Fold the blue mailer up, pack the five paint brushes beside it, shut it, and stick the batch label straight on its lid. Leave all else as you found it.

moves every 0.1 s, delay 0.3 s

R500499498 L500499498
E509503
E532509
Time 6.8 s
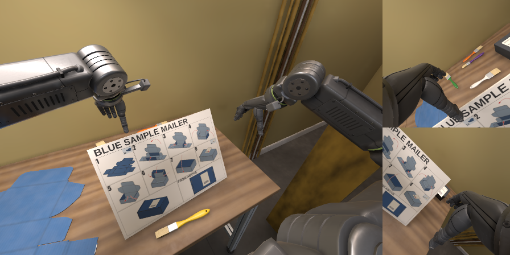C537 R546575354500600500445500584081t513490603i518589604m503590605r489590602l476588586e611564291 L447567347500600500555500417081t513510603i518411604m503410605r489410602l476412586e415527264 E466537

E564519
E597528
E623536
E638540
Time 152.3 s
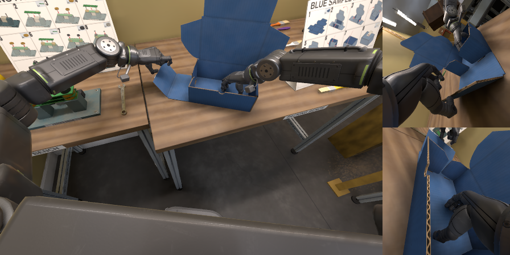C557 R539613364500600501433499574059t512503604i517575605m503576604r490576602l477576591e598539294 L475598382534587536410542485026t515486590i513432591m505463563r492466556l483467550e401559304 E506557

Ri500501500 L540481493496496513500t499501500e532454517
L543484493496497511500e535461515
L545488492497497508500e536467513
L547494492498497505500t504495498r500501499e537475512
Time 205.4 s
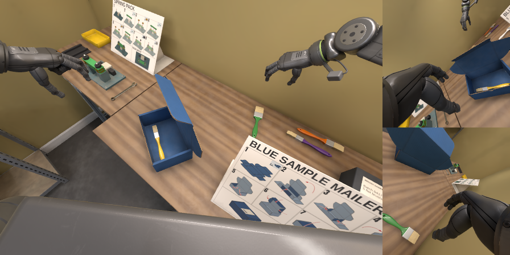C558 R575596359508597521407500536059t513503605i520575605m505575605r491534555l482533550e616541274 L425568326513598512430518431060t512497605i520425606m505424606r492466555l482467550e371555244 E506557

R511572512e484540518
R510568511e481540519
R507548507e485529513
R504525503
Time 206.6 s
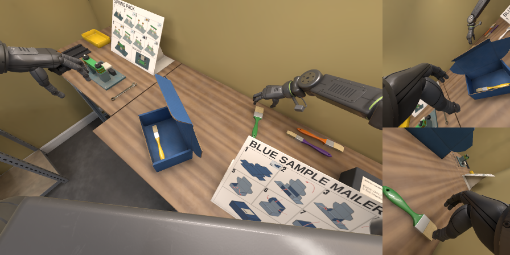C558 R581633367508597522407500536059t513503605i520575605m505575605r491534555l482533550e608560284 L425568326513598512430518431060t512497605i520425606m505424606r492466555l482467550e371555244 E506557

hold
R500499499
hold
hold
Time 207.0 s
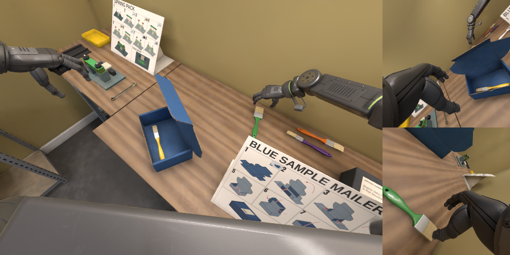C558 R581633367508597522407500536059t513503605i520575605m505575605r491534555l482533550e608560284 L425568326513598512430518431060t512497605i520425606m505424606r492466555l482467550e371555244 E506557

R503520500t500501500i500499500m500499500
R504540500t500509500i500496500m500495499r500500499l501500499
R504551500t500501500i500499500m500499500r501500500l501500500
R502547500t500510499i500495500m500495499r500500499l500500499
R501536499t500496499i500501500m500502500r500500501l500500501
R500525498
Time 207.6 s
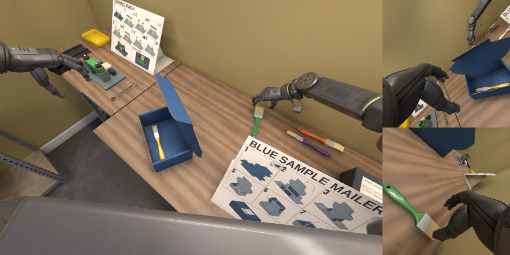C558 R581638367508597522407500535056t513505605i520574605m505574605r491534555l482533550e606564285 L425568326513598512430518431060t512497605i520425606m505424606r492466555l482467550e371555244 E506557

R500513498
hold
hold
Rt500505500i501498500m500497500
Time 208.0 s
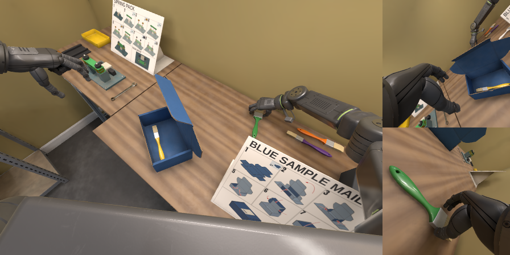C558 R582652367508597522406500535053t513507604i520573605m505573605r492534555l482533550e600574287 L425568326513598512430518431060t512497605i520425606m505424606r492466555l482467550e371555243 E506557

Rt500507500i501495500m500495500
Rl500500499
Rt500506500i500495500m500495500
Ri500495500m500495500
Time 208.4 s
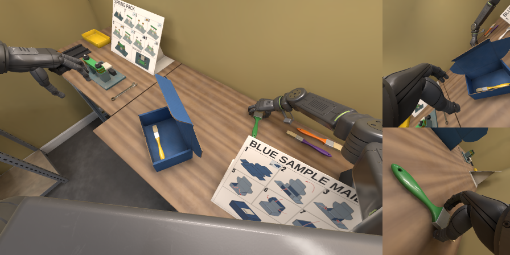C558 R582653368508597522407500536056t513505604i519573605m505574605r492534556l482533551e599575287 L425568326513598512430518431060t512497605i520425606m505424606r492466555l482467550e371555244 E506557

Rt500504500i500495500m500495500
Rt500504500m500495500
Rt500499500m500500501
Rm500501500
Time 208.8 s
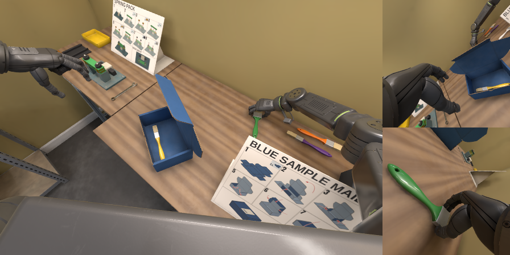C558 R582653368508597522407499536044t513513604i519572605m505566605r492534556l482533550e599575287 L425568326513598512430518431060t512497605i520425606m505424606r492466555l482467550e371555244 E506557

hold
Rt500507500i500496500m500495499r500500499
Rt501521496i500489499m500488497r500500498l500500498
Rt503534490i499482498m499483495r500500497
Rt503534487i499481497m499481493l501500498
Rt502534487i499484498m499477492r500500498l501501498
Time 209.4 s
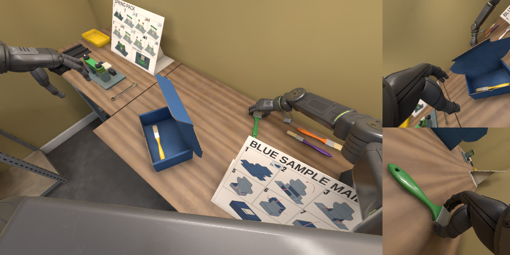C558 R582653368508597522407499536043t513513604i519572605m505566605r492534556l482533550e599575287 L425568326513598512430518431060t512497605i520425606m505424606r492466555l482467550e371555244 E506557

Ri499483497r500500498
Rr500500498l500500498
Rr500500498l500500498
hold
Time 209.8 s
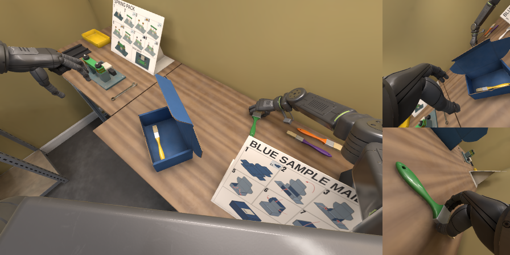C558 R582653368508597522407499536035t514518604i519566605m504565605r492534553l482534547e599575287 L425568326513598512430518431060t512497605i520425606m505424606r492466555l482467550e371555244 E506557

Rr500500498l500500498
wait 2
R501487499t501534486i500484497r500501498l500501499e506488501
R501470498e515476498
R499448497t500531489i500486498m501479493e524462492
R497434493t499526492i499489499m501481494r500501499l500501499e527455488
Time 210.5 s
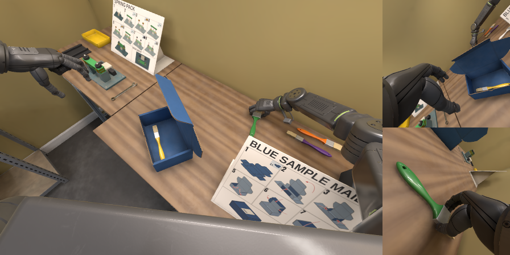C558 R582653368508597522407500536035t514518604i519566605m504565605r492534549l482534544e599575287 L425568326513598512430518431060t512497605i520425606m505424606r492466555l482467550e371555244 E506557

R494427490t500529489i499488498m500479493e525453486
R492426487t501533487i499486497m499478492e522455484
R490427486t503535486i499485497m499477492r499501500e518457484
R490427486i499486497e514461484
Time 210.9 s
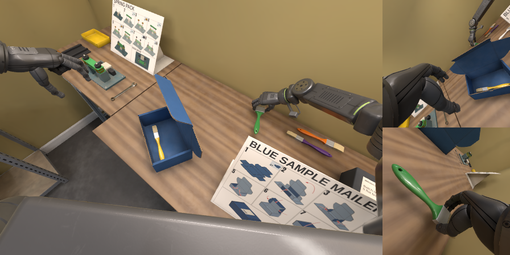C558 R581639367509597522407500536035t513517604i520565605m506565606r492535547l482535543e606564284 L425568326513598512430518431060t512497605i520425606m505424606r492466555l482467550e370555243 E506557

R489426485e511461484
R490427484
R491431479500503500500
R493437474500508500500
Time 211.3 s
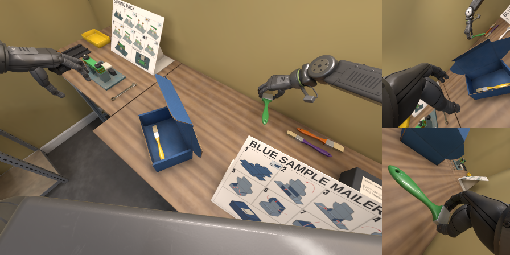C558 R578614363509597523407500536035t511517604i520565605m506565606r491536547l482535542e613549279 L425568326513598512430518431060t512497605i520425606m505424606r492466555l482467550e371555244 E506557

R496446470500523501500
R497455467501538502500
R498463463502548502500
R498467460503552503500t505535486
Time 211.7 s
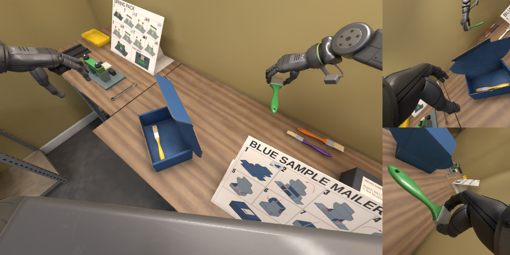C558 R575590357510597523408500539035t511517604i520564605m506565606r491536547l482535542e618538271 L425568326513598512430518431060t512497605i520425606m505424606r492466555l482467550e371555244 E506557

R499468459503554503500
R500470461504551503500
R501478473503537502500
hold
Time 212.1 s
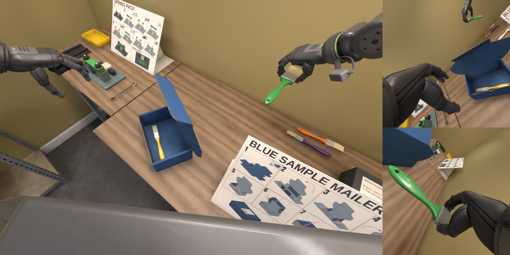C558 R574576343519597516444497583035t512517604i520564605m506565606r491536547l482535542e623530255 L425568326513598512430518431060t512497605i520425606m505424606r492466555l482467550e371555244 E506557

R501496495
hold
Rt503528490i499490498m499481493r500501499
Rt503525492i499492499m499482494
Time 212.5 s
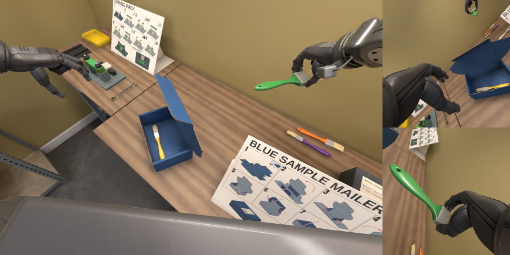C557 R574569335522597511481493598035t513517604i520565605m506565606r491536547l482535542e623528253 L425568326513598512430518431060t512497605i520425606m505424606r492466555l482467550e371555244 E506557

hold
hold
R500500498
R500500497
